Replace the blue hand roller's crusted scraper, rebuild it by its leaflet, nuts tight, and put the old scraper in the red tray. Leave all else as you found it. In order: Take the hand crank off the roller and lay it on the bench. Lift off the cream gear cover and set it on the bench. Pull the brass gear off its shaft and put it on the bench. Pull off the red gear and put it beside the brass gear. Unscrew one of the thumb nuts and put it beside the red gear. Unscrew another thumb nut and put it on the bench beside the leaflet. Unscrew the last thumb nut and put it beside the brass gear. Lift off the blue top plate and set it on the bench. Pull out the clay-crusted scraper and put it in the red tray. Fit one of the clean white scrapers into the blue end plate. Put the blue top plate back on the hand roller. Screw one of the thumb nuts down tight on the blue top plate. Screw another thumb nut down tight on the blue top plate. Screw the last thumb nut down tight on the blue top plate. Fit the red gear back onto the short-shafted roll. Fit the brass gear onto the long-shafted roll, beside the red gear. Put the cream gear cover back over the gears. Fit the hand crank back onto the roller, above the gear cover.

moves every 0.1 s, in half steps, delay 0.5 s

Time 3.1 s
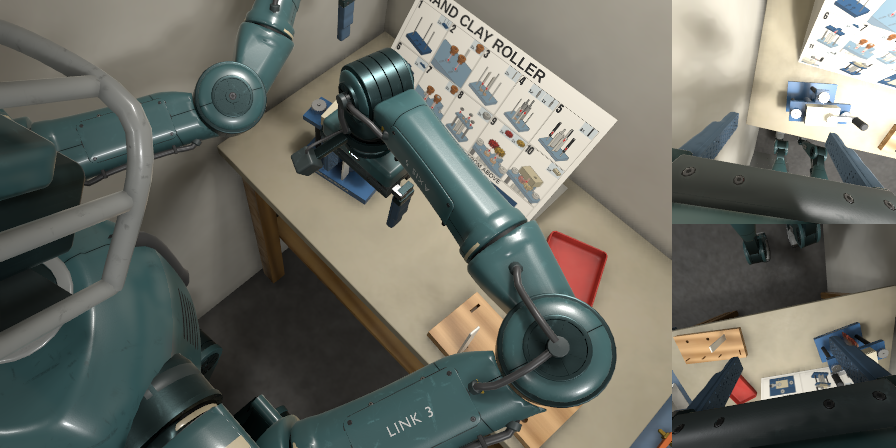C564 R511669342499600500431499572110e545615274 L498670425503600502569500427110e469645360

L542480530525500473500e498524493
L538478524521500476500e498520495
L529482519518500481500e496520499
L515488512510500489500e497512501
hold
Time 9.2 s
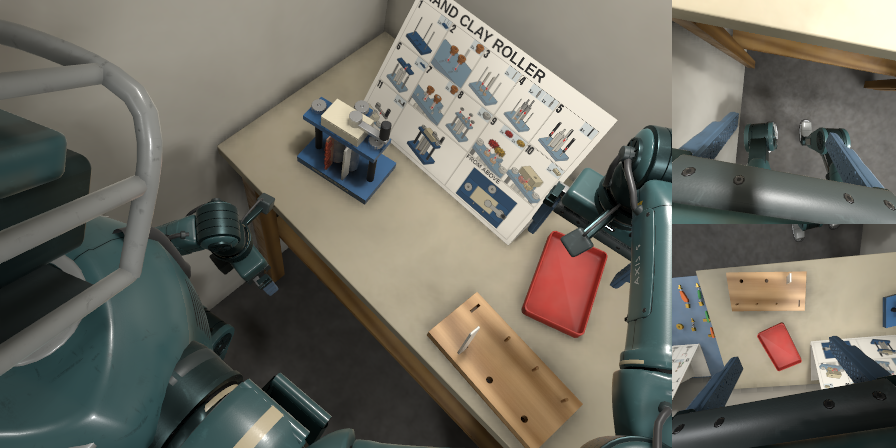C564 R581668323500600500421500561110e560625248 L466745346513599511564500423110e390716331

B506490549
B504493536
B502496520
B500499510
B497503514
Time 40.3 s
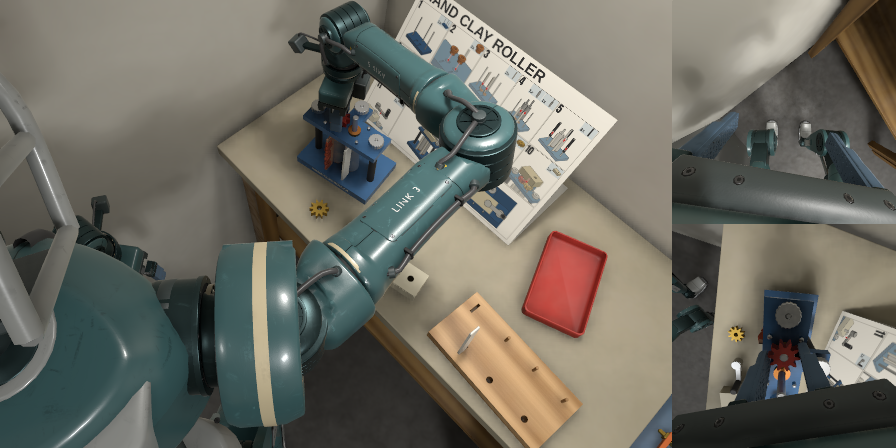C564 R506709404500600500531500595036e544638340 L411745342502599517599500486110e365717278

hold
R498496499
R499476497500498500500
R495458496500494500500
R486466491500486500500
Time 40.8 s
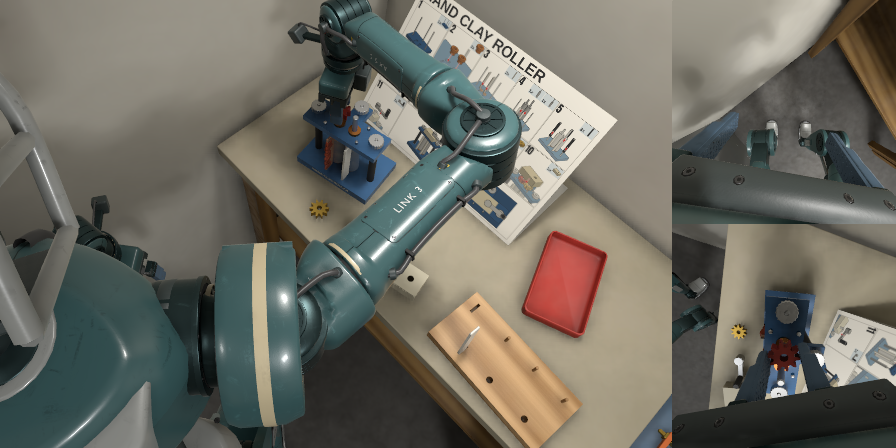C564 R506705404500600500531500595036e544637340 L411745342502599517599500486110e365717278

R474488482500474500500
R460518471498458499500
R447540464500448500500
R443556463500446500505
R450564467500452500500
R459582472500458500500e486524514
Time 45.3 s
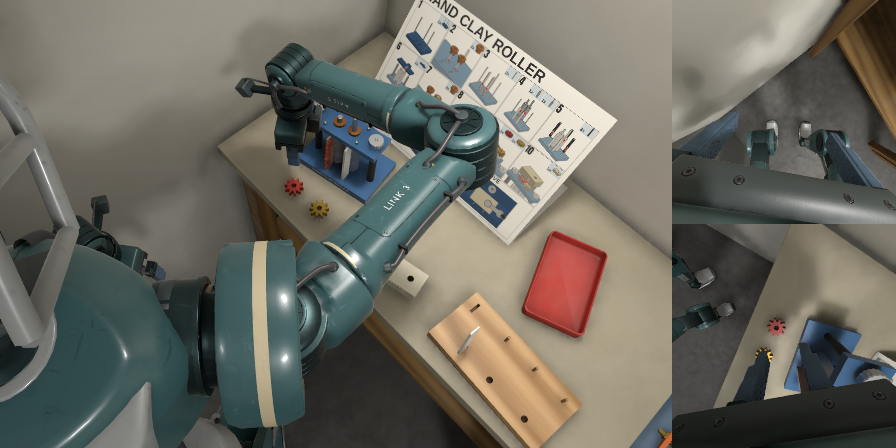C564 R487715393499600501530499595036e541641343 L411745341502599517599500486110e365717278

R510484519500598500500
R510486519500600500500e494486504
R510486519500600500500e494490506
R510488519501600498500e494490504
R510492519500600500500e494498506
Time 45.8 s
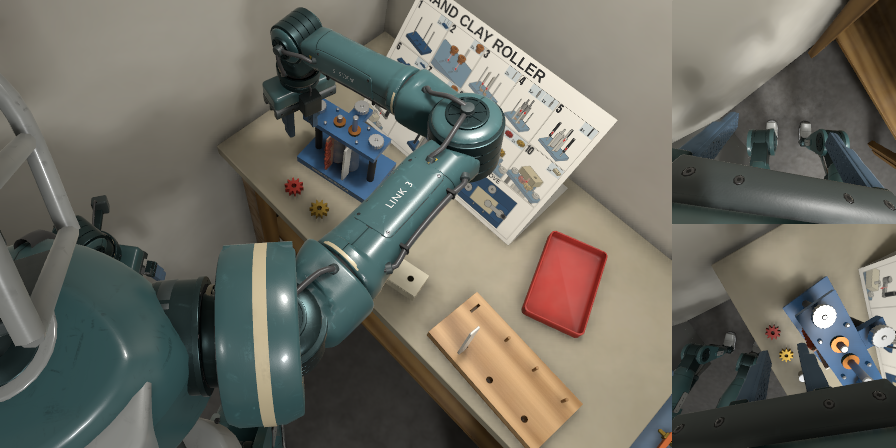C564 R489707398500600500590500543035e540638343 L411745342502599517599500486110e365717279

R510492519500600500500e494496504
R510492519500600500500
R510492519501598498500
R510492519501598498500
R510492519502600501500
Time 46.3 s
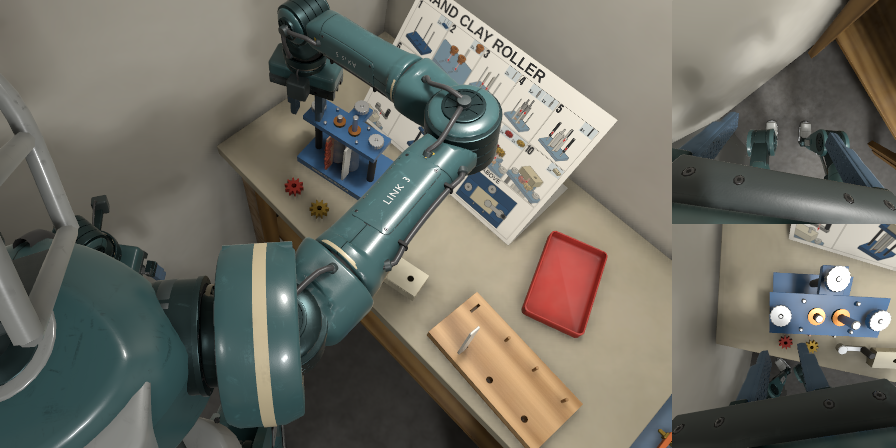C564 R492703403500600500590500456035e539636344 L411745342502599517599500486110e365717278

R510494519502600501500
R511494517500594500500
R508496513500578500500
R505496510500556500500
R504498506500528500500
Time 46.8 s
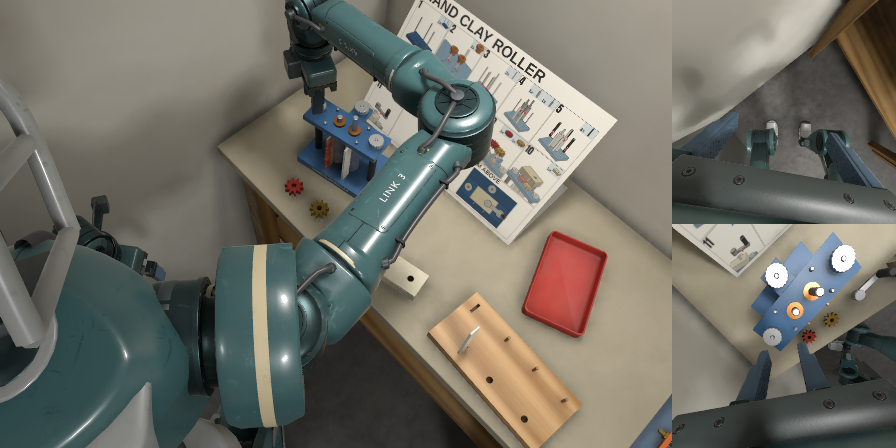C564 R495701408500600500513500401035e537636346 L411745342502599517599500486110e365717279

hold
R500500500
hold
R500504500500502500500
R500516500500512500500
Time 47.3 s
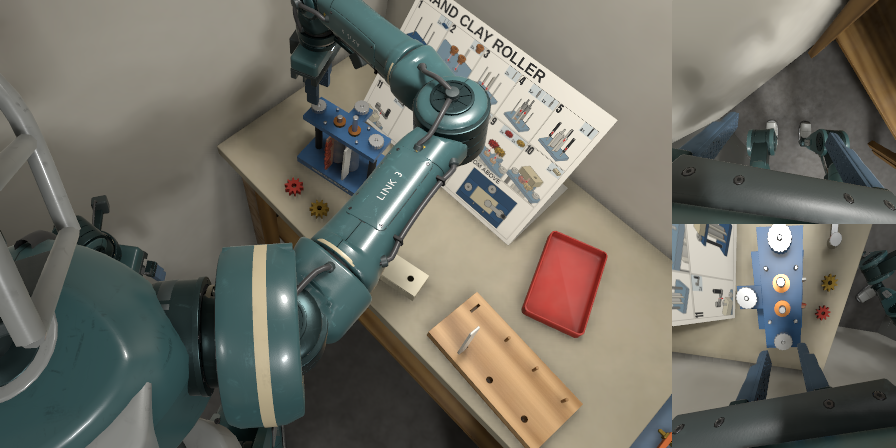C564 R496700411500600500454500411035e536635347 L411745342502599517599500486110e365717279

R501528498500518500500
R501536498500514500500
R500538500e497510503
R500536500500502500500e494504506
R500528500e497506503
R500514500
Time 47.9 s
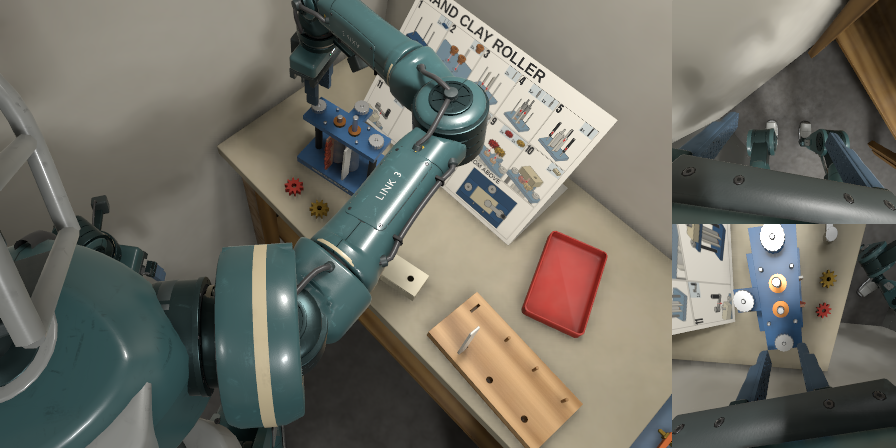C564 R496702411500600500449500414035e536636347 L411745342502599517599500486110e365717279

hold
R500498500500500500489
hold
hold
hold
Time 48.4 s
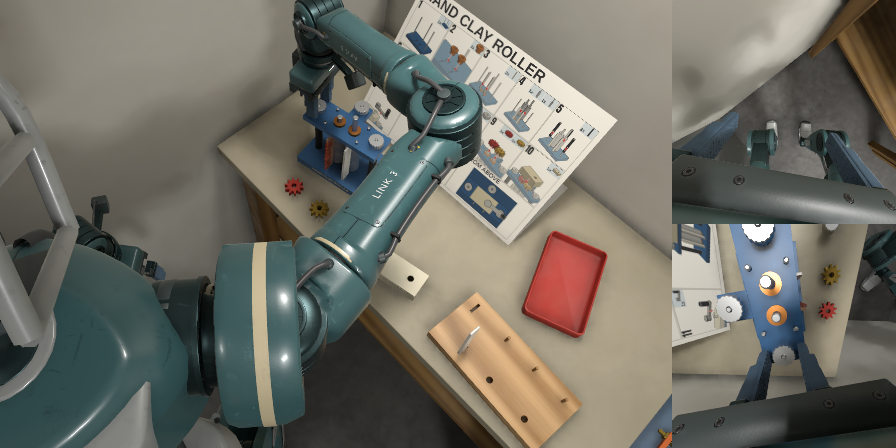C564 R497711411500600500446500416035e535639348 L411745342502599517599500486110e365717278

hold
R500500500500500500494
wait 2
R500500500500484500500
R500500500500462500500
R500500500500430500500
R498500499500402500500
R498500499500388500500
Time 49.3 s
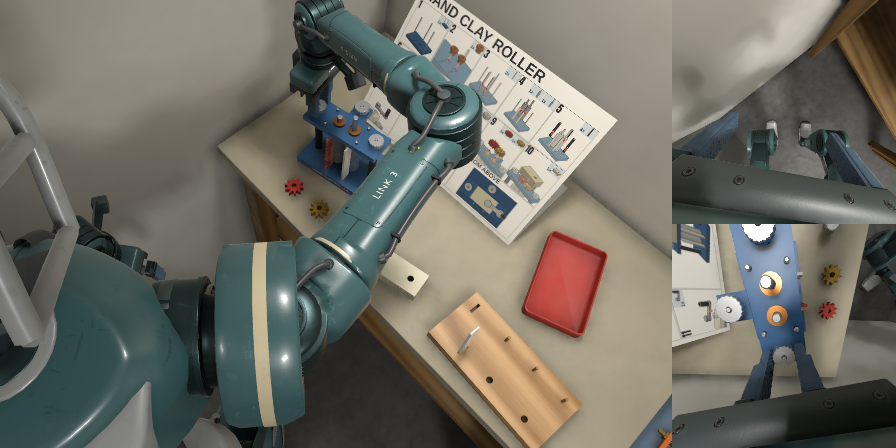C564 R497711411500600500445500416028e535639348 L411745342502599517599500486110e365717278

R498500499500386500500
R498500499500386500500
R498500499500386500500
R499500497500386500500e502498501
R499500497500384500500
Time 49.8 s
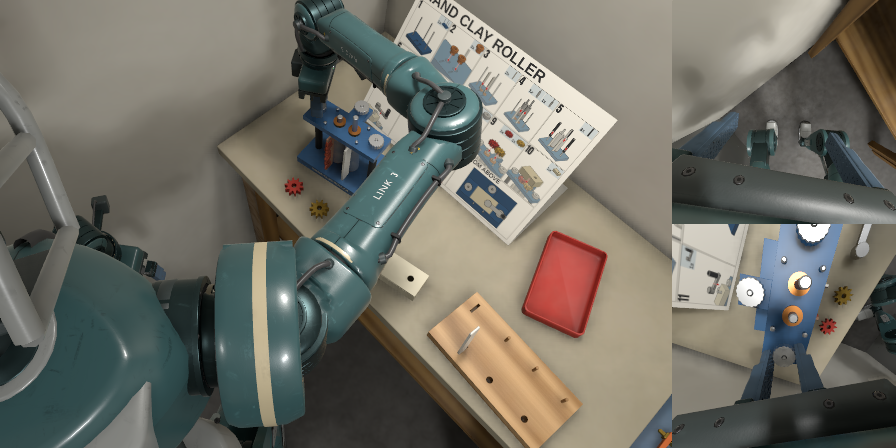C564 R497711411500600500499500400028e535640348 L411745342502599517599500486110e365717278

R499500497498384499500
R499500497498384499500
R501500498498386499500
R501500498498386499500
R501500498498386499500e500496500
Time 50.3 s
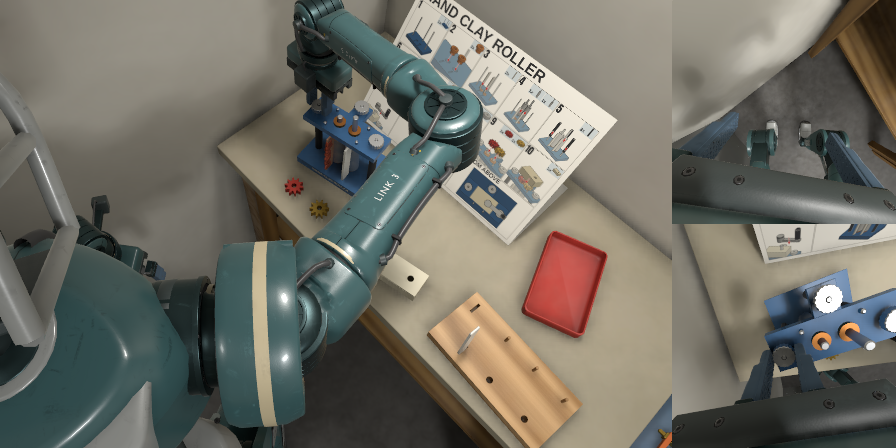C564 R497710411500600501579500439028e535640348 L411745342502599517599500486110e365717278

R501500498500384500500
R501500498500384500500
R501500498500386500500
R503500499498386499500
R503500499499386497500
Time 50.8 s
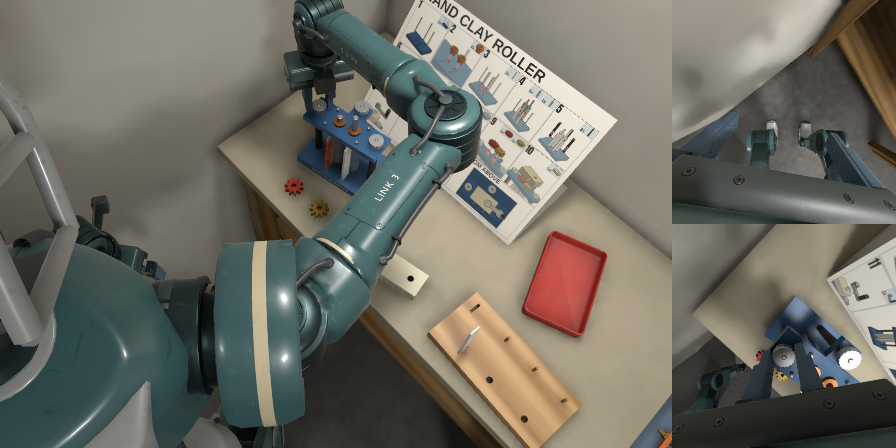C564 R496710411500600500589500546028e535641348 L411745342502599517599500486110e365717278

R503500499501386498500
R503500499500386500500e503496499
R502500501500384500500
R502500501500384500500
R502500501498384499500
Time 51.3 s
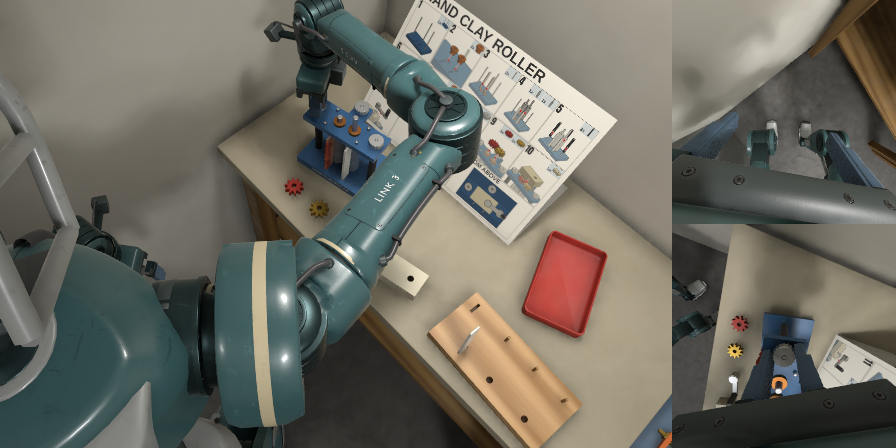C564 R496710411500600500516500599028e535641348 L411745342502599517599500486110e365717278

R502500501498386499500
R502500501500386500500
R502500501500392500500e500494500
R502500501500430500500
hold
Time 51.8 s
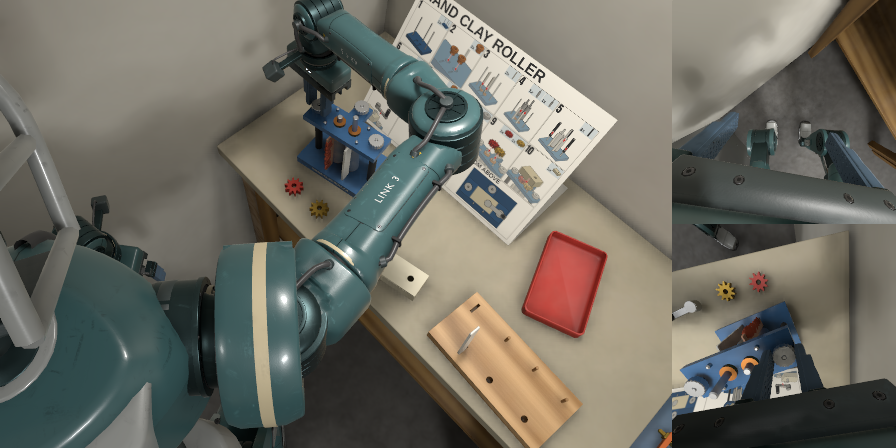C564 R496710411500600501423499564028e536641347 L411745342502599517599500486110e365717279

hold
hold
R500500500501522498514
R500500500501548498506
R500500500500578500500
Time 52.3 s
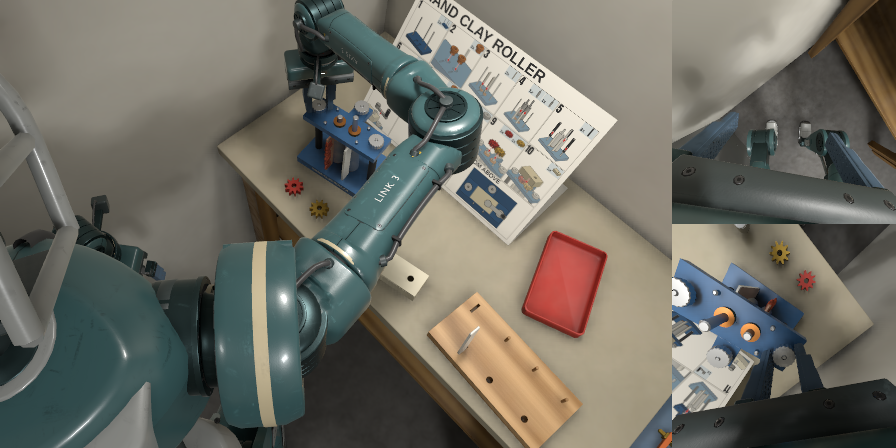C564 R497710411500600500402500479028e535641348 L411745342502599517599500486110e365717278

R499500502502598501500
R500500500502608501500
R498500499500610500500
R500500500500610500500
R499500502500610500500e500492500
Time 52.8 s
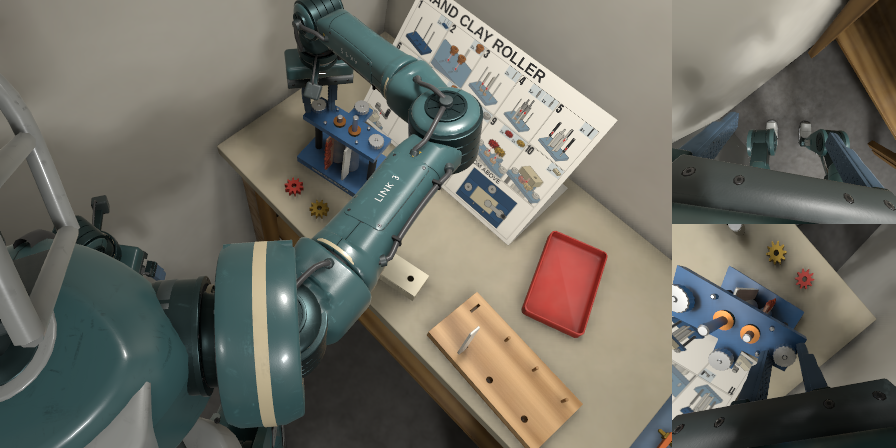C564 R497710411501600500400501499034e535641348 L411745342502599517599500486110e365717278

R500500500502610501500
R498498499502610501500
R500500500500610500500
R500500500500610500500
R500500500500612500500
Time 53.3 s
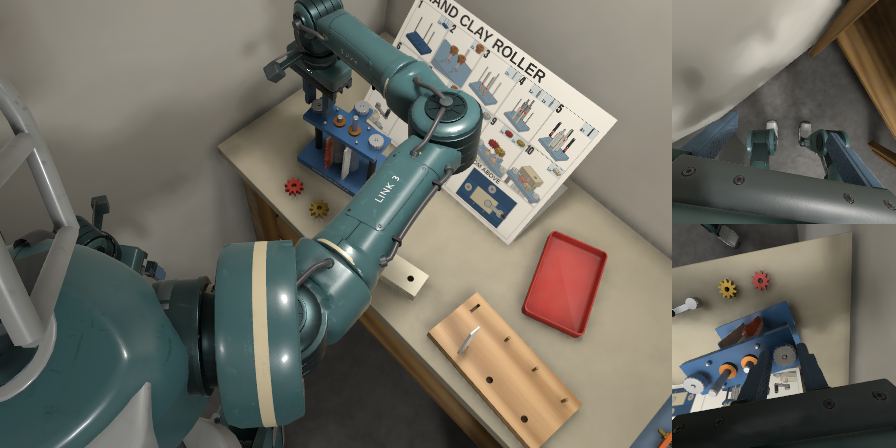C564 R497710411500600500435500576034e535642348 L411745342502599517599500486110e365717278

R500500500500612500500
R500500500500610500500
R500500500502610501500e502492501
R500500500502610501500
R500500500500610500500
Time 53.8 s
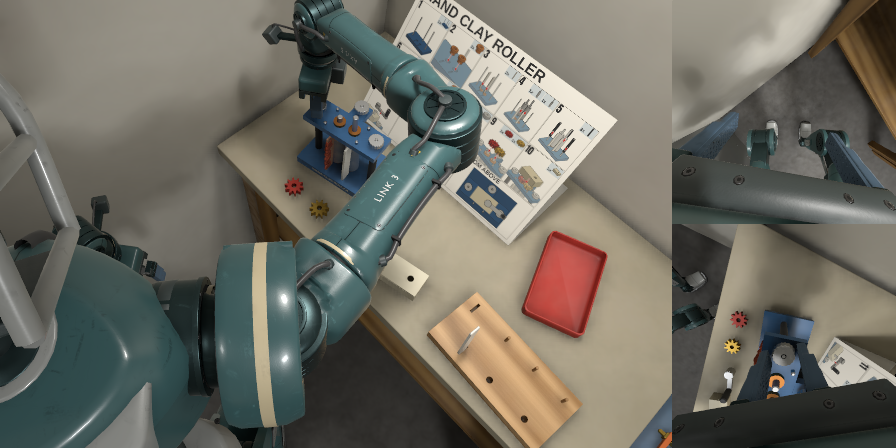C564 R497710411500600500529500596034e535641348 L411745342502599517599500486110e365717279

R500502500500610500500
R500500500500610500500
R500500500500610500500
R500500500500610500500
R500500500500610500500e499494502
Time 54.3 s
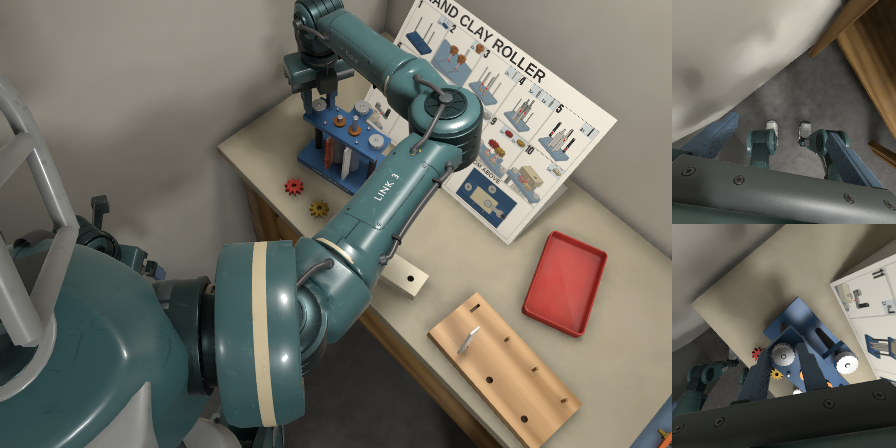C564 R497710411500600501596500528034e535640348 L411745342502599517599500486110e365717278

R500500500500612500500
R500500500500612500500
R498500499500610500500
R500500500500610500500
R500500500500606500500
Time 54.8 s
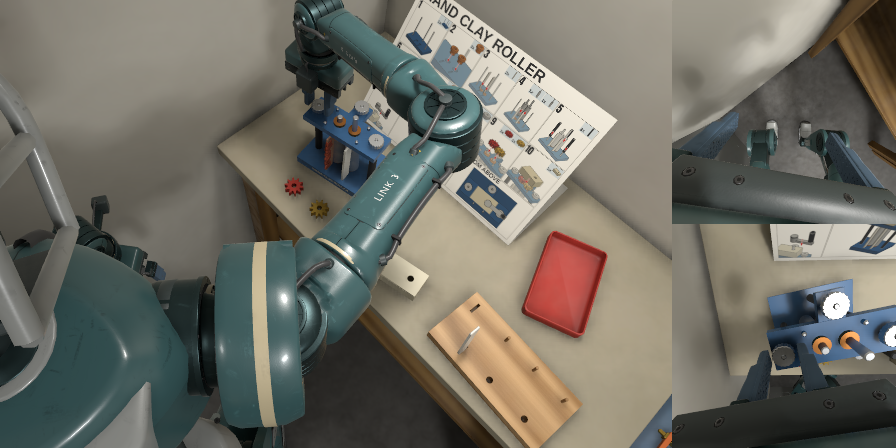C564 R497710411500600500569500427034e535640348 L411745342502599517599500486110e365717278

R500500500500582500500e500492500 Le500502500
R500500500500550500490
R500498500500510500500
R501500498500474500500
R501500498500432500500
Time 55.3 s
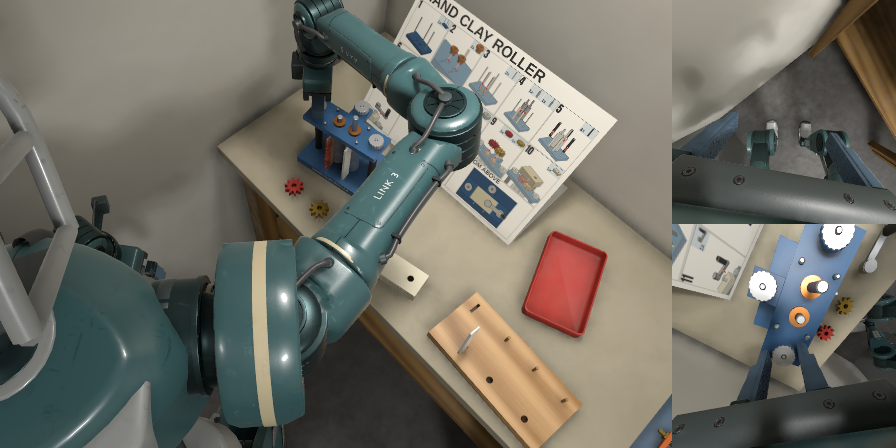C564 R497710411500600500476500403034e535640348 L411745341502599517599500486110e365717278

R500500500500402500500
R500500500500388500495
R500500500500384500500
R500500500500384500500
R500500500500386500500
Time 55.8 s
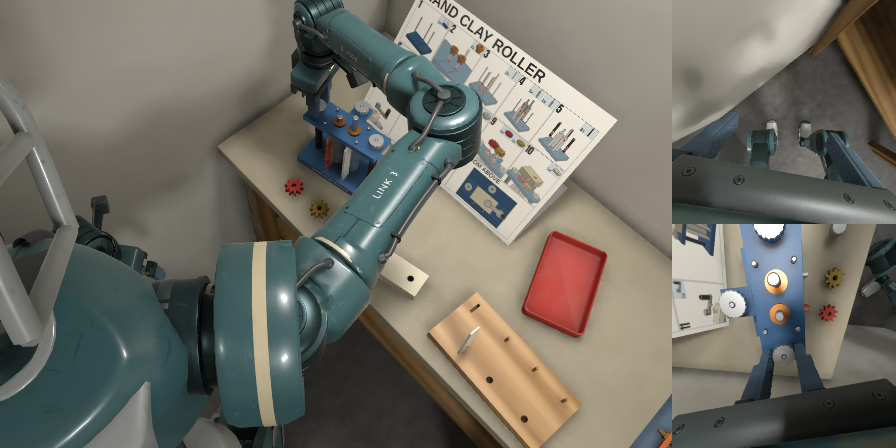C564 R496710411500600500455500411028e535639348 L411745342502599517599500486110e365717278

R500500500500386500500e499496502
R500500500501386498500
R500500500501386498500
R500500500500386500500
R500500500498384499500
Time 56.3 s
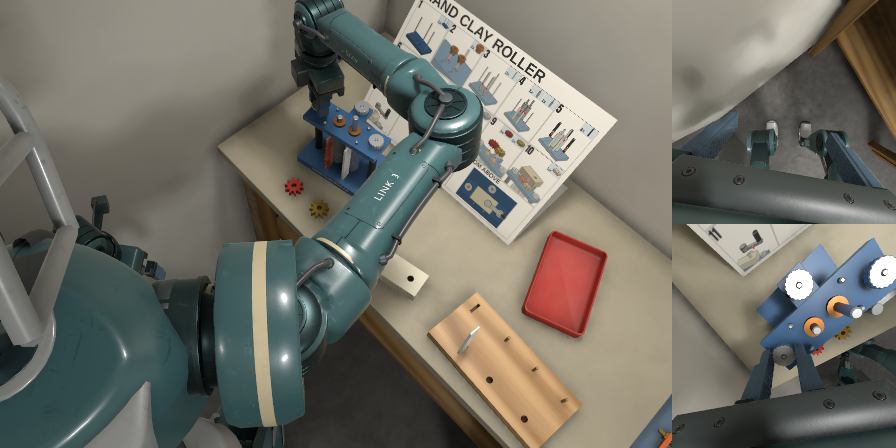C564 R496710411500600500548501412028e535640348 L411745342502599517599500486110e365717278

R500500500498384499500
R500500500500386500500
R500500500500386500500
R500500500500384500500e503494499
R500500500500386500500
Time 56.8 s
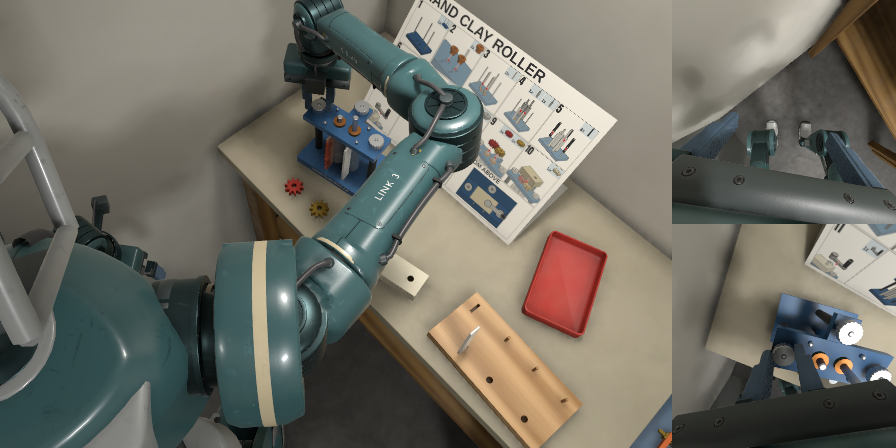C564 R496710411500600501600500496028e535640348 L411745342502599517599500486110e365717278

R500500500500386500500
R500500500500386500500
R500500500498384499500
R500500500498384499500
R500500500500384500500
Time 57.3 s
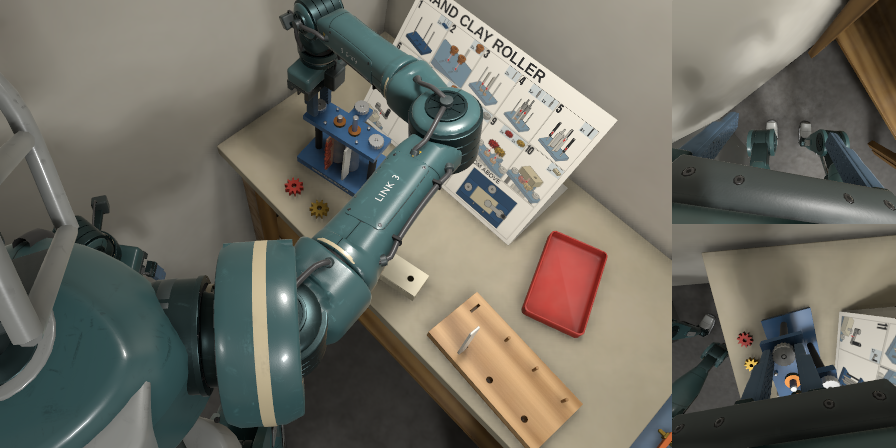C564 R497710411500600500554500584028e535641348 L411745341502599517599500486110e365717278

R500500500500386500500
R500500500500386500500e499494502
R500500500500386500500
R500500500498386499500
R501500498498392499500
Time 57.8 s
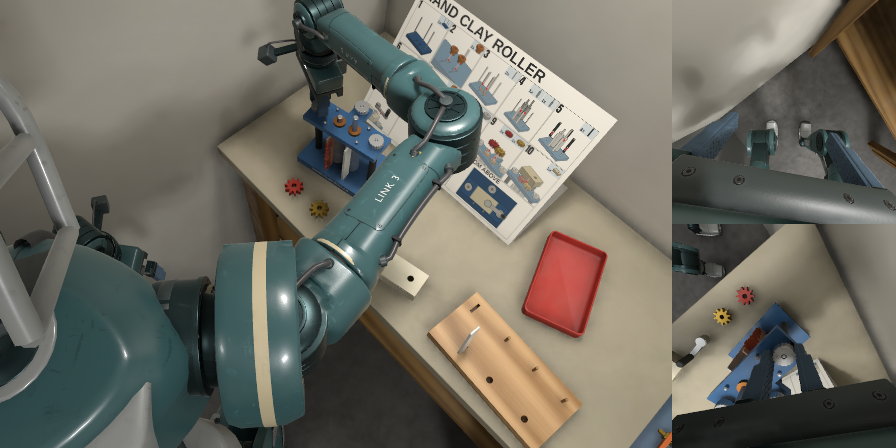C564 R497710411500600500447500585027e535641347 L411745342502599517599500486110e365717278

R501500498500430500500
hold
R500500500500496500500
hold
hold
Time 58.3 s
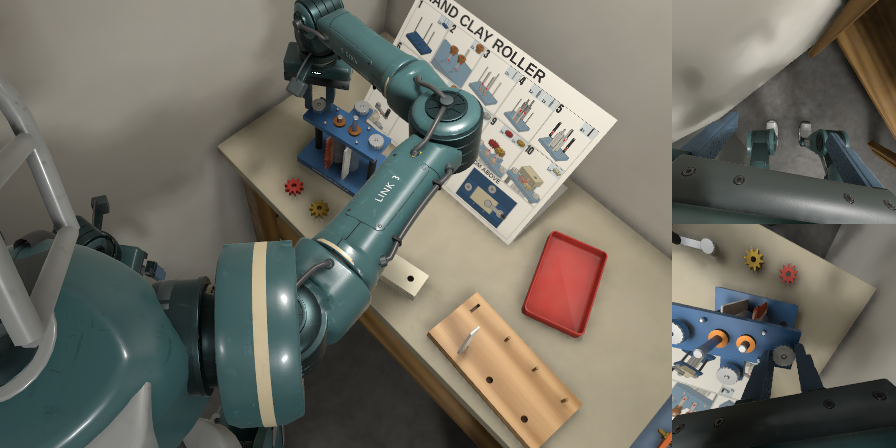C564 R496710411500600500400500498027e535641348 L411745342502599517599500486110e365717278

R500500500500522500514
R500500500500548500507
R500500500500576500500
R499500502500598500500
R500500500500608500500
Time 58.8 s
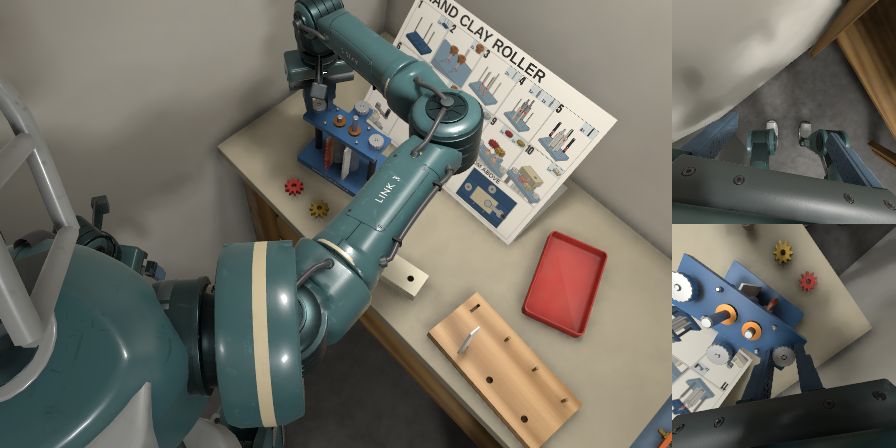C564 R497710411500600500403500477027e536641347 L411745342502599517599500486110e365717278

R500500500500610500500e499490502
R500500500500610500500
R499498502501610498500
R500500500500612500500
R500500500502610501500
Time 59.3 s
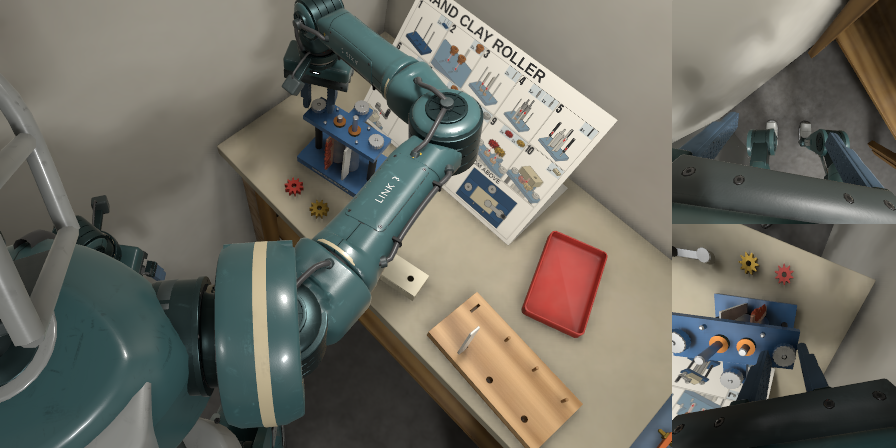C564 R496710411500600500407500536034e535642347 L411745342502599517599500486110e365717278

R501500498502610501500
R500500500500610500500
R500500500500612500500
R500502500500610500500
R501502498500610500500e502492501
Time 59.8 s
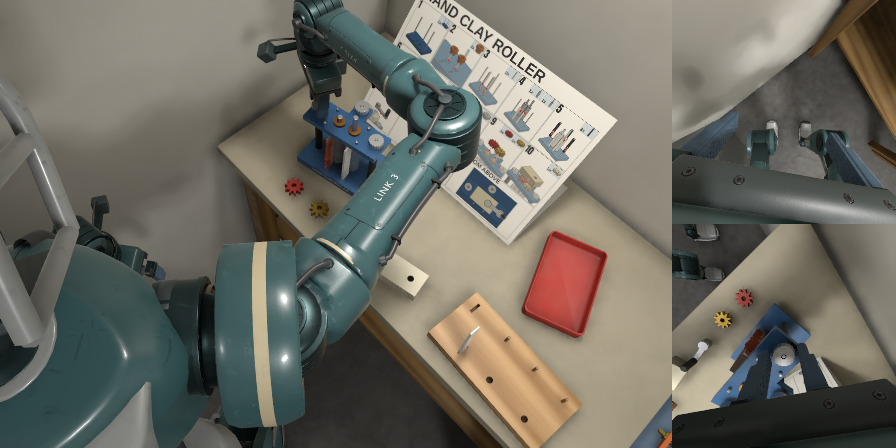C564 R497710411500600500490500599034e535641348 L411745342502599517599500486110e365717278

R502500501500610500500
R499498502500610500500
R500500500500610500500
R500500500500612500500
R500500500500612500500
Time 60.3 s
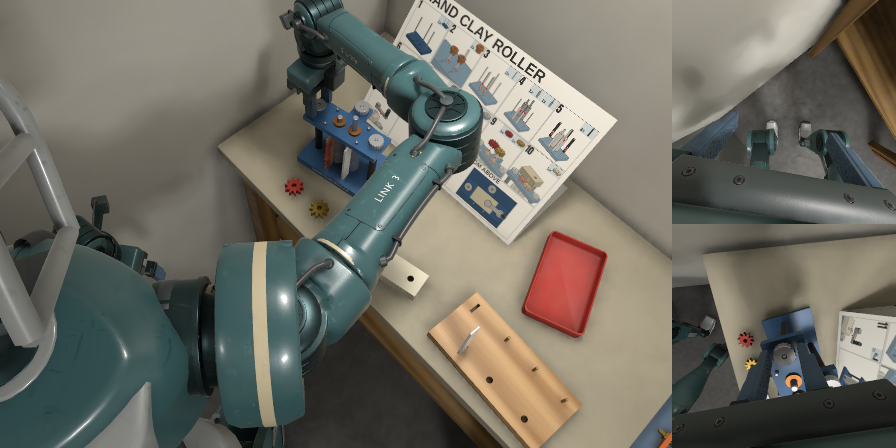C564 R496710411500600500571500570034e535641348 L411745342502599517599500486110e365717278

R498500499500610500500
R498500499500610500500
R500500500500610500500e499494502
R502500501500610500500
R500500500501610498500
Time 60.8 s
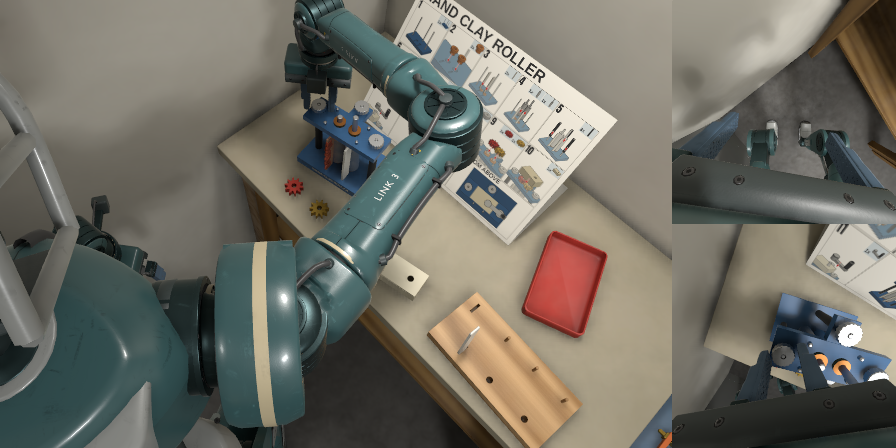C564 R497710411500600500595500468034e535640348 L411745342502599517599500486110e365717278

R500500500500610500500
R500500500500610500500
R500500500500606500500
R500500500500582500500e497492501 Le500502500
R500500500500550500490
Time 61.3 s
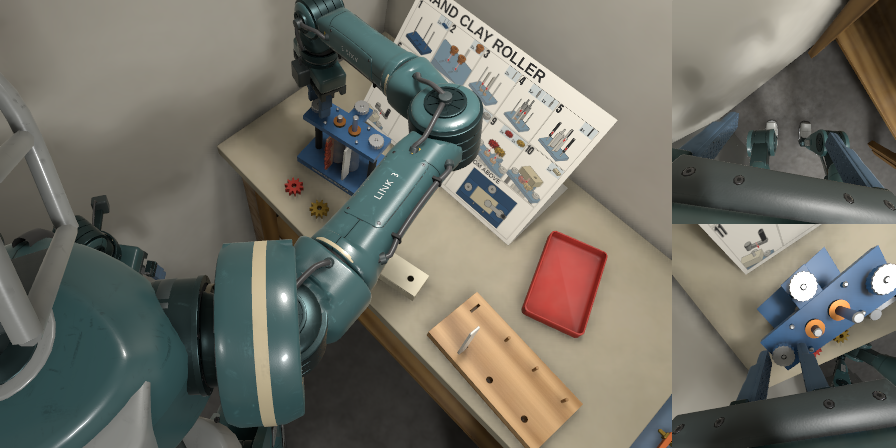C564 R497710411500600500525500403034e535639348 L411745342502599517599500486110e365716278

R500500500500510500500
R501500498500474500500
R500500500500432500500
R500500500500402500500
R500500500500388500496
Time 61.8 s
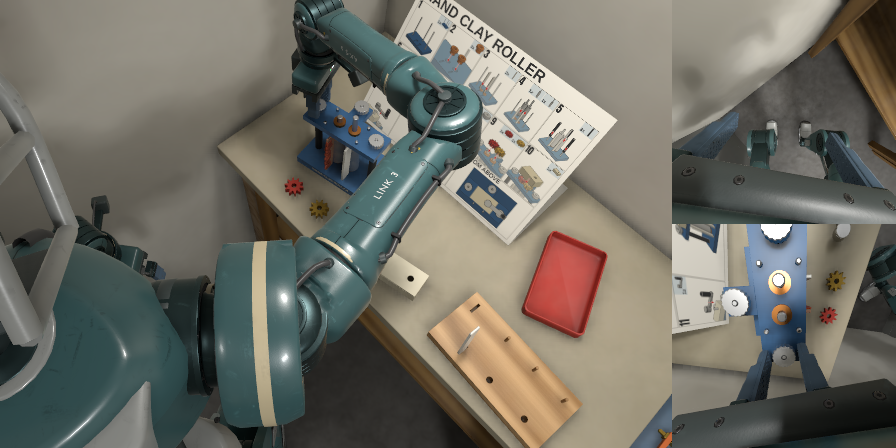C564 R497710411500600500452500412034e535639348 L411745341502599517599500486110e365717278

R498500499500386500500
R498500499500386500500
R498500499500384500500
R499500497500384500500
R499500497500386500500e499496502
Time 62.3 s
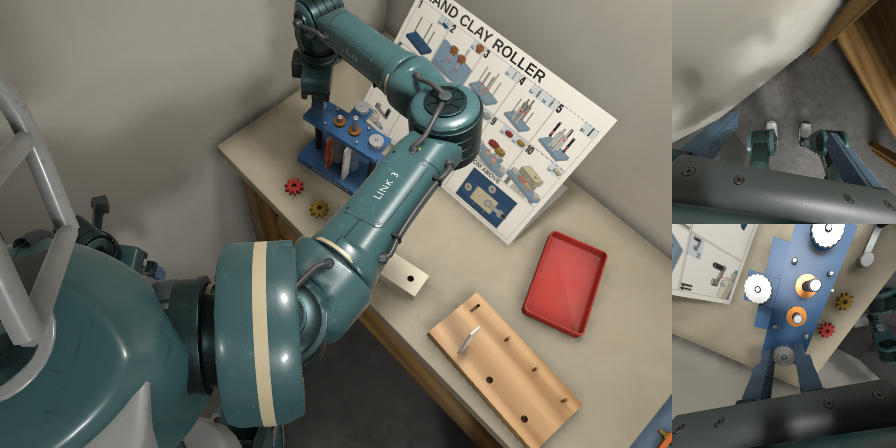C564 R497710411500600500509500400026e535639348 L411745342502599517599500486110e365717278

R501500498498386499500 Le500502500
R501500498498386499500
R501500498498384499500
R501500498500384500500
R501500498500386500500e502496501
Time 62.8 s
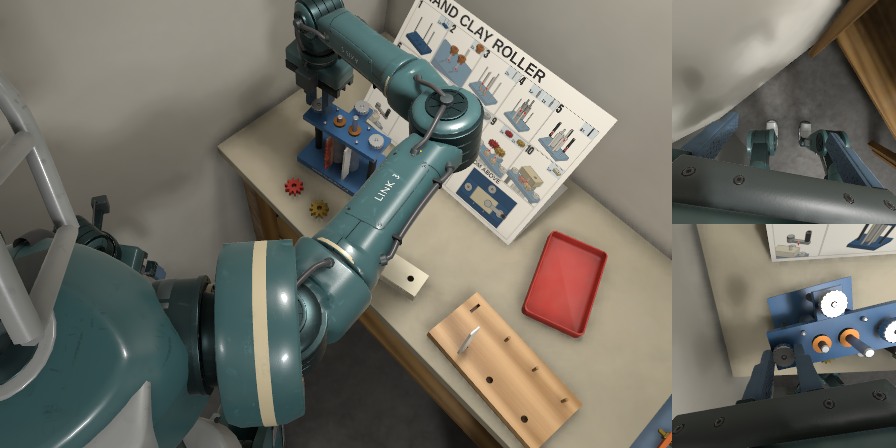C564 R497710411500600501590500456026e535640348 L411745342502599517599500486110e365716278

R501500498500386500500
R501500498499386497500
R501500498499386497500
R503500499500384500500
R503500499500384500500
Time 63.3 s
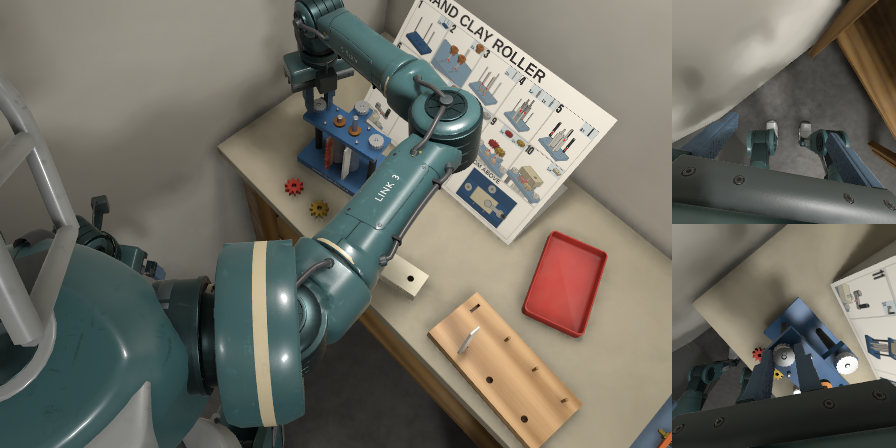C564 R496710411500600501589500547026e535641348 L411745342502599517599500486110e365717278

R503500499500386500500
R503500499498386499500e500494500
R502500501498386499500
R502500501500386500500
R502500501501386498500
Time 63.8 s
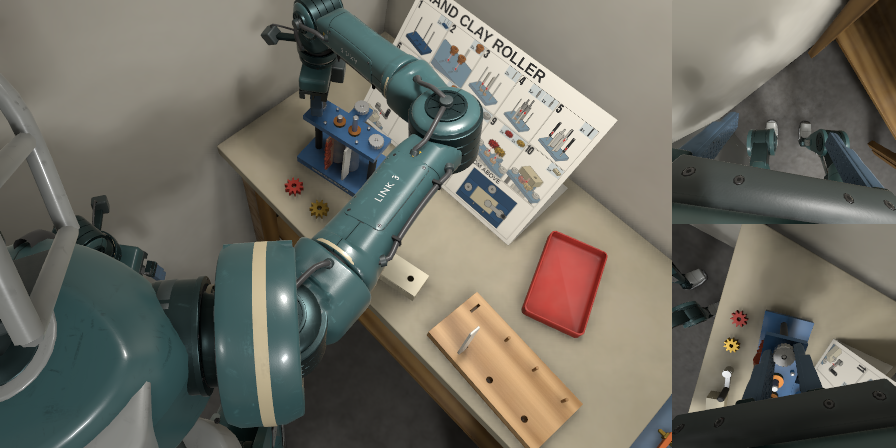C564 R496710411500600501505499600026e535641348 L411745342502599517599500486110e365717278

R502500501501384498500
R502500501500384500500
R502500501498392499500
R500500500501432498500
R500500500500474500500
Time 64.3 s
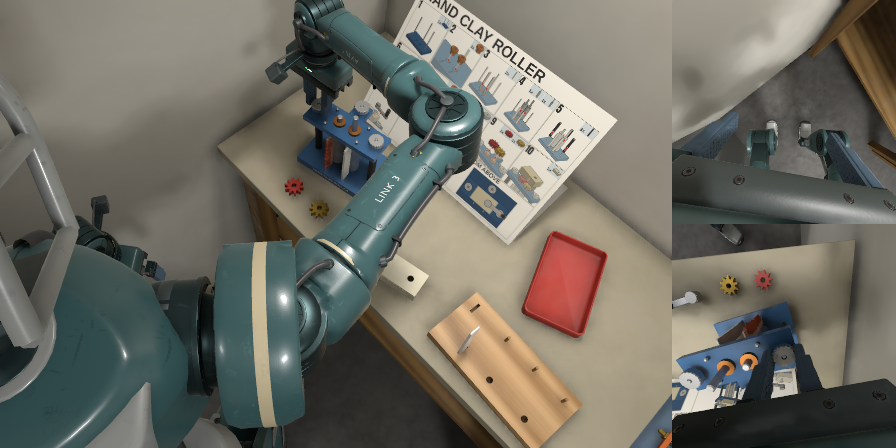C564 R496710411500600500412500547026e536641347 L411745342502599517599500486110e365717278

hold
hold
R500500500500522500515
R500500500500548500508
R500500500500576500500e499490502
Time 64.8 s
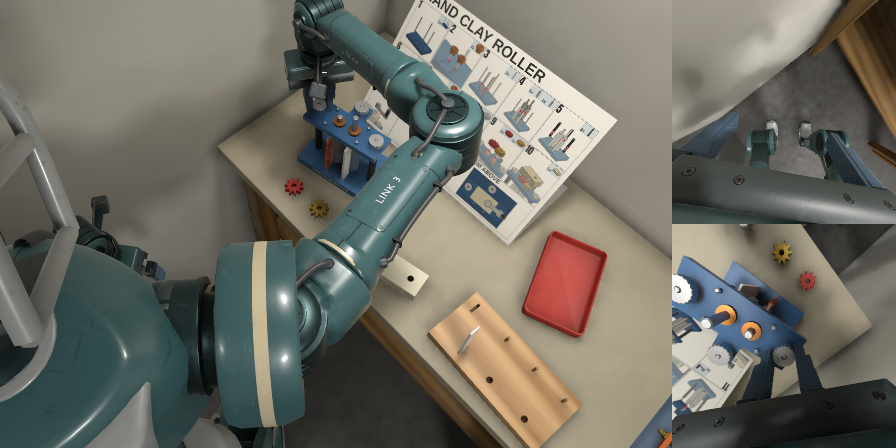C564 R497710411500600500403500477026e536642347 L411745342502599517599500486110e365717278

R500500500500596500500
R499498502500608500500
R500500500500610500500
R500500500500612500500
R500502500500610500500
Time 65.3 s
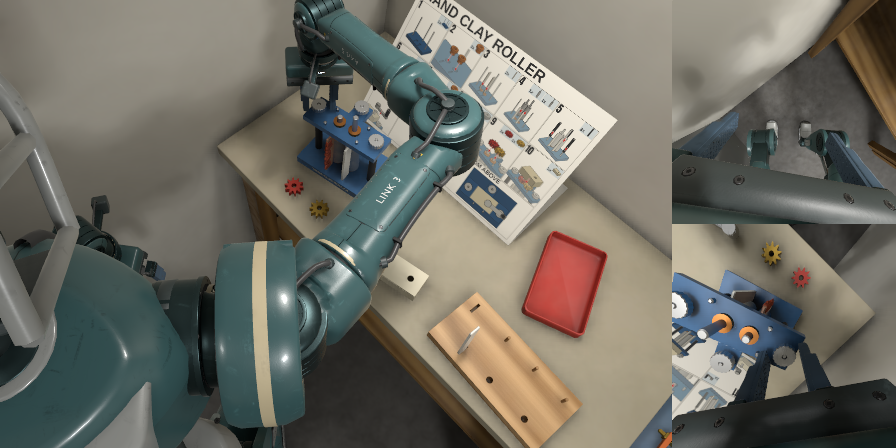C564 R497710411500600500400500508034e536641347 L411745342502599517599500486110e365717278

R500500500500610500500
R500500500500610500500
R500500500500610500500
R500500500500610500500e499494502
R500500500503610499500
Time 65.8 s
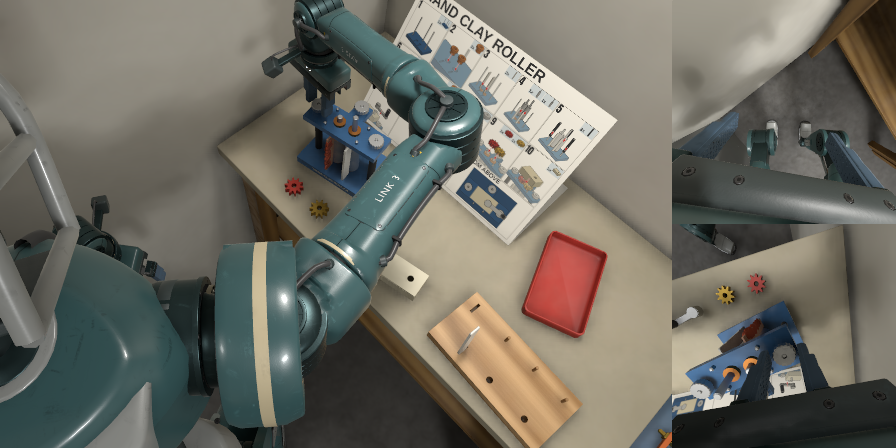C564 R497710411500600500452500588034e535641348 L411745342502599517599500486110e365717279

R498500499503612499500
R500500500500610500500
R500500500500610500500
R500500500500610500500
R500500500500610500500e499496502
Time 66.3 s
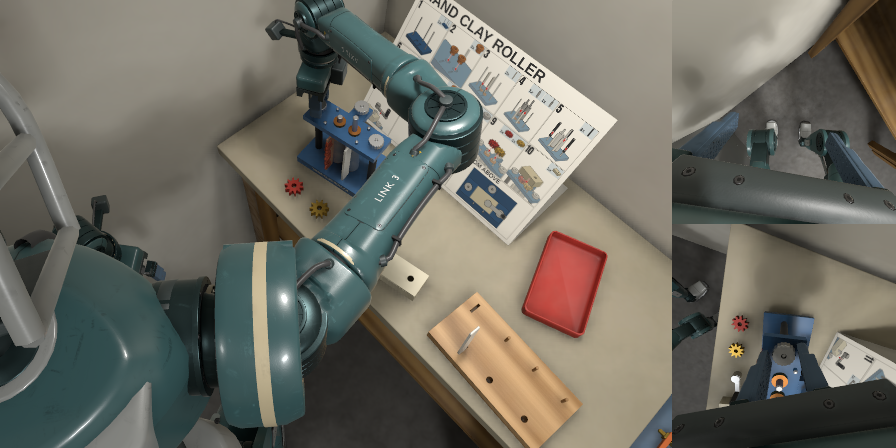C564 R497710411500600500547500588034e535640348 L411745342502599517599500486110e365717279

R500500500500610500500
R500500500502612501500
R500500500502610501500
R500500500500610500500e501496503
R500500500500610500500
